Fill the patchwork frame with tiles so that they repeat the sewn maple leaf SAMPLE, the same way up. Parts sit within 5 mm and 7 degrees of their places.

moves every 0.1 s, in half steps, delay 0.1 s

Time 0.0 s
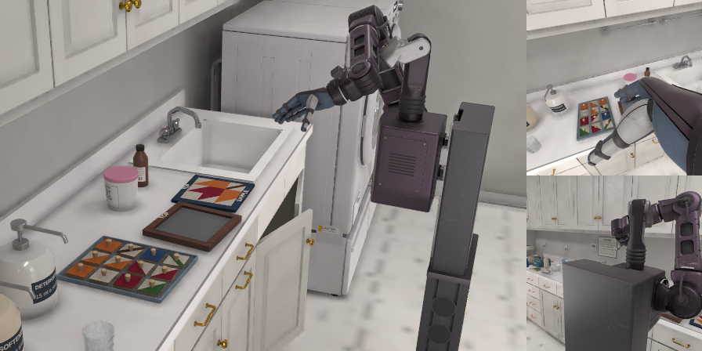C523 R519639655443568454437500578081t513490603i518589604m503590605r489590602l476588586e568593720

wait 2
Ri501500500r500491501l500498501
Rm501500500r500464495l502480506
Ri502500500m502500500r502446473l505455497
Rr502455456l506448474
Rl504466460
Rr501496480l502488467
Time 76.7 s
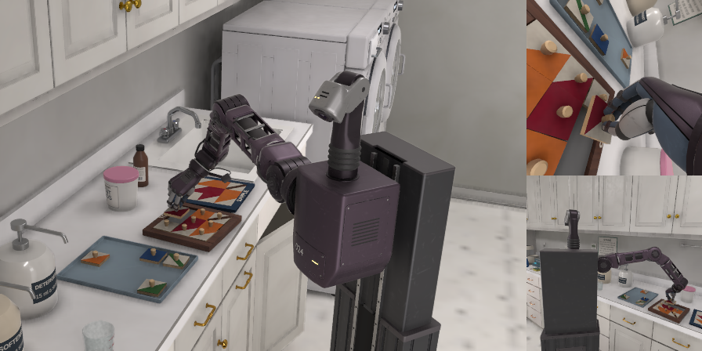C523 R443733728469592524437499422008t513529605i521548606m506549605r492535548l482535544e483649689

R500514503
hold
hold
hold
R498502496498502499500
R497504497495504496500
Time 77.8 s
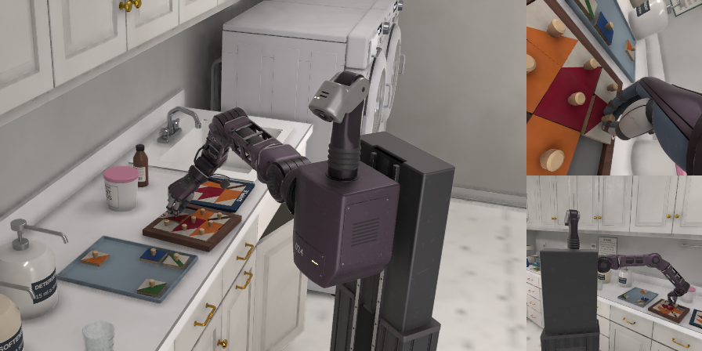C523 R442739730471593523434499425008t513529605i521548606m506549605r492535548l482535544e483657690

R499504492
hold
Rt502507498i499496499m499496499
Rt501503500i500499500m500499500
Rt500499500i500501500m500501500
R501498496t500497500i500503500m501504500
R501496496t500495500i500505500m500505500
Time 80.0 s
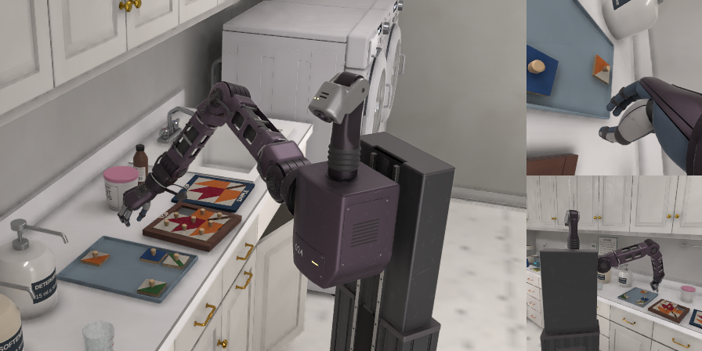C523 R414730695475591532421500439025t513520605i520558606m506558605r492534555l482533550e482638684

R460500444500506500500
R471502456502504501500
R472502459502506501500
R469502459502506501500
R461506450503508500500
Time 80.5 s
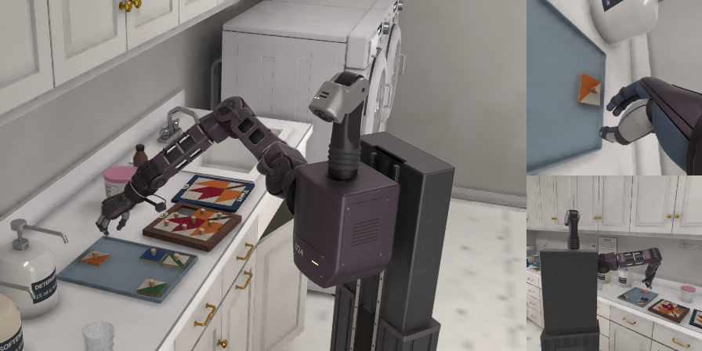C523 R403730683476591535417500444025t513520605i520558606m506558605r492534555l482533550e485651690

R456512443504510501500
R461522450
R474528466502506501500
R490520484
R498508493
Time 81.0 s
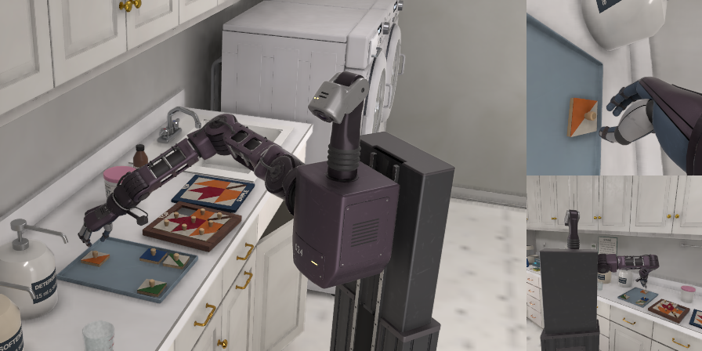C523 R394734672478590538414501449025t513520605i520558606m506558605r492534555l482533550e479662687

hold
hold
R504514498
R506528499497500500500
R506536499
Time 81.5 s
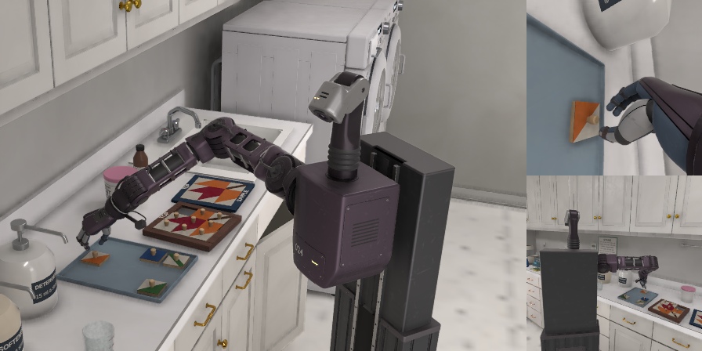C523 R394736671478590538414500450025t513520605i520558606m506558605r492534555l482533550e478663687

R504530498t500507500i500494500m500495500
R503520497
R501510498i500494500m500495500
Rt500506500i500494500m500495500
Rt500506500i500494500m500495500
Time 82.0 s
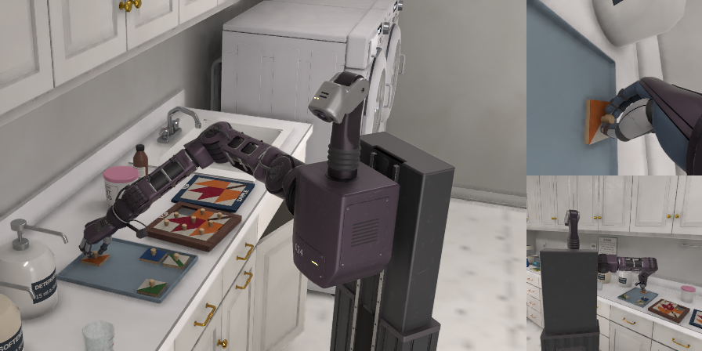C523 R394742672478590537414500449014t513526605i520552606m506553605r492534555l482533550e477666686

Rt500502500i500493500m500494500
Rt500504499i500497499m500499500
Rt500509497i499496498m499497498l500500499
R503496500t501513496i499496498r500500497l500500498
R503478500t501512496
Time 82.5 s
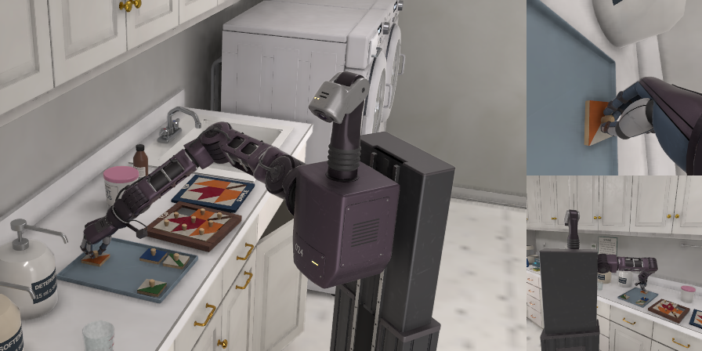C523 R394742672478590537414500450009t512528605i520548606m506550606r492534555l482533550e477666686

R506456502t501510497m500496498l501500498
R518440519t501506498m500497498r500500498l501500498
R534440541r499500498
R555458568502502501500m500497499
R569478587500504500500t501507498r500501499l500501499
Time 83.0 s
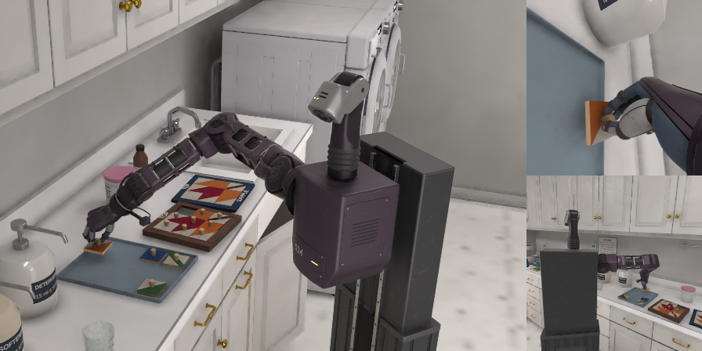C523 R397733675478590537414500450008t512529605i520549606m505550605r492534551l483533547e481658688

R577494596500504500500
R577498599500504500500
R579500600
R579500600500504500500
R577500599
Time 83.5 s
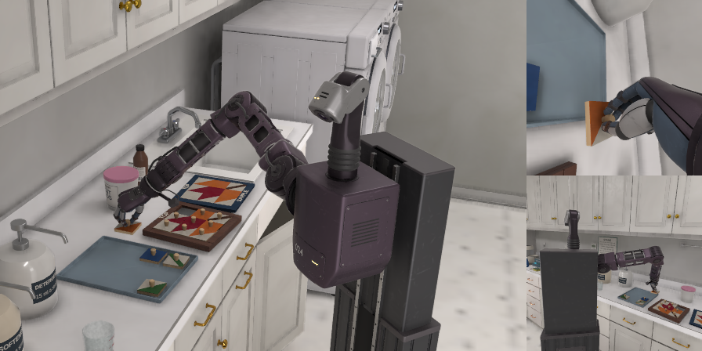C523 R414730698478590538412499452008t512529605i520549606m505550605r492535550l482534546e493646692

R577500599501504498500
R577500599501504498500e514486501
R577500599e510492500
R576500597500504500500
R572502595
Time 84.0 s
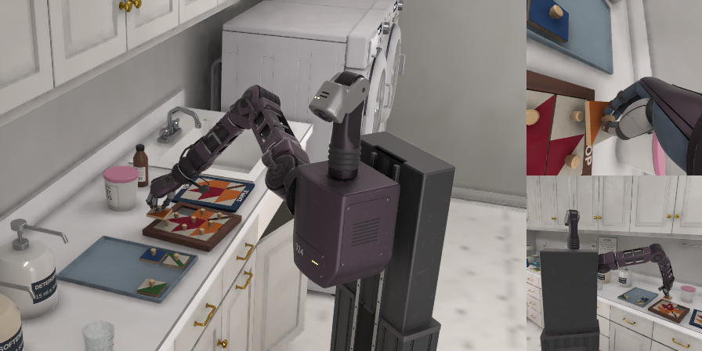C523 R433731723480590538411499454008t512529605i520549606m505550605r492535550l482534546e501642694

R567510585501504498500
R554520570
R534530543
R518532522
R506522505t502508498i499495498
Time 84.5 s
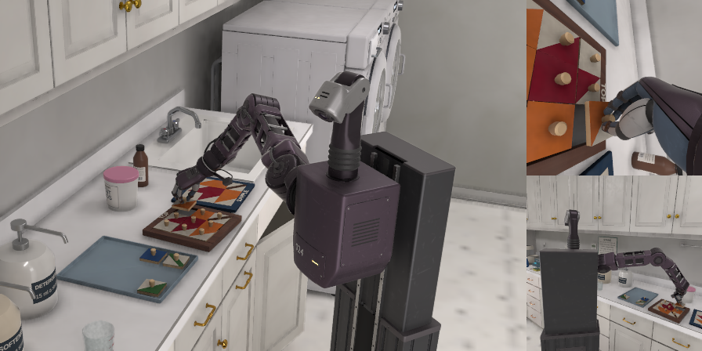C523 R447734742481590538410499456008t512529605i520549606m505550605r492535550l482534546e501649695

hold
hold
hold
hold
hold
R498498496
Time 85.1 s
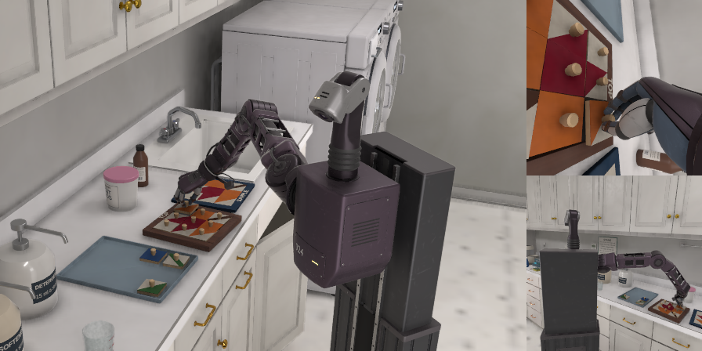C523 R448737743481590539410500456008t513529605i520549606m505550605r492535550l482534546e500651696

hold
R498498496
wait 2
R498500496494508498500
R498502496491514495500
R497508497492512494500
R498512496
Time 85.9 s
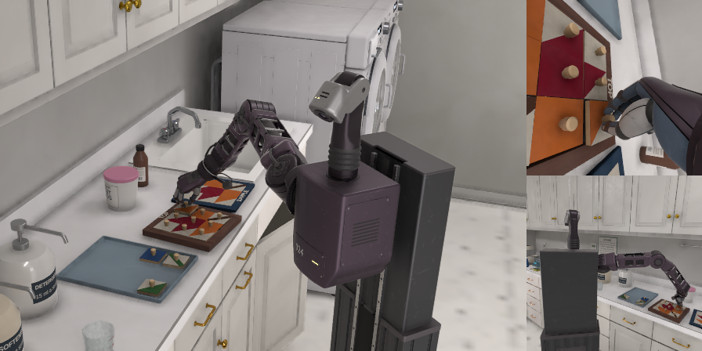C523 R448738743485592536408500461008t513529605i520549606m505550605r492535550l482534546e499651695

R498510496
R499508494
hold
R501504496
hold
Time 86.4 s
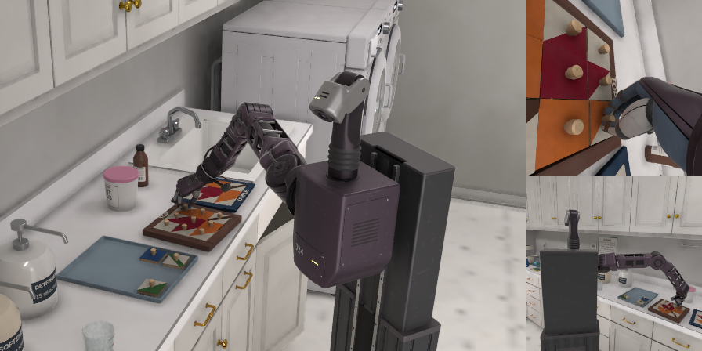C523 R448740743486592536407501462008t513529605i520549606m505550605r492535550l482534546e497653695

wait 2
Rt501504499i499498499m500499499
Rt500501500i500500501m500499500
R501498496t500498500i500502500m500502500
R501496496t500496500i500504500m500504500
R500492497t500491499i500511499m500509499r500500501l500500501
R500484497t500493499m500507500r500499502
R500470497t500496499i500506499r500498503l500500502
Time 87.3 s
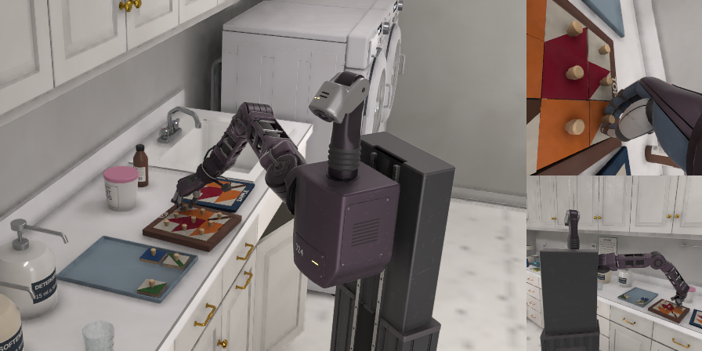C523 R448740743486592536407501462017t512524605i520553606m505554605r492535551l482534546e498653695

R501454496t500496500i500504500m500504501
R502442494t500486500i500513500m500514500r500500502
R503436490499500502500l500500501
R507436485l500500501
R512438479r499500501
